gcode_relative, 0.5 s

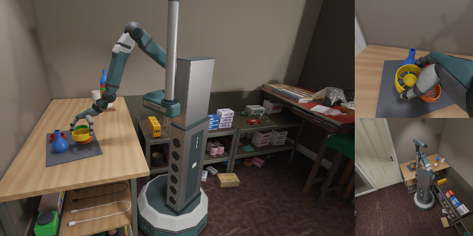R 211 539 895, -30 40 -87, 80 60 0, 81, tips 15 -1 124, 21 95 126, 4 96 125. Base. Camera -735 936 1403, 57 -72 -40, -76 -64 6

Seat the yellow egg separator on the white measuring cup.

G91 G1 X104.6 Y-4.3 Z48.4 A0.0 B0.0 C-9.7 S66.5
